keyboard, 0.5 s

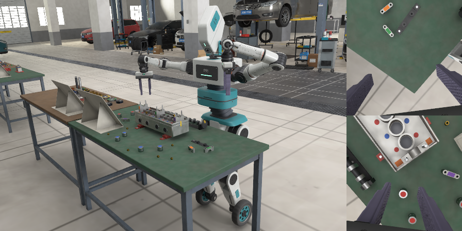R -238 545 2299, 1 100 -1, -100 1 7, 54. L 287 412 1716, 0 100 0, 8 0 100, 128. Base. Camera 763, -1 30 95, 100 5 0

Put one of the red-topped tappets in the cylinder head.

R> a70 f50 w77 z5
